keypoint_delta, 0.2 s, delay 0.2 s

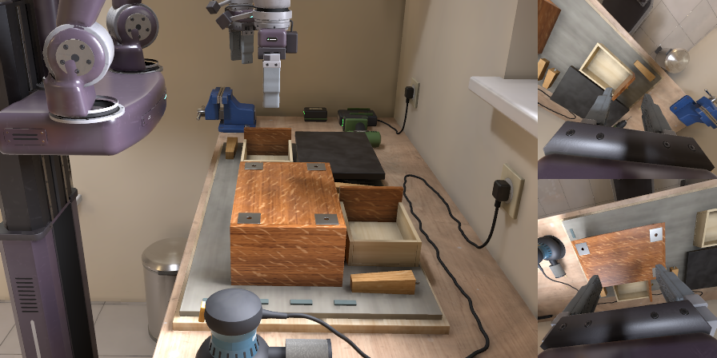R 7 251 1003, 0 100 0, 1 0 100, 94. L -70 265 1452, 1 100 -1, -51 2 86, 52. Base. Camera 589, 0 39 92, 100 -1 0

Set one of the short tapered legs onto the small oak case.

R500500500501500501501500501 L470571564478499483522501523 B500500500
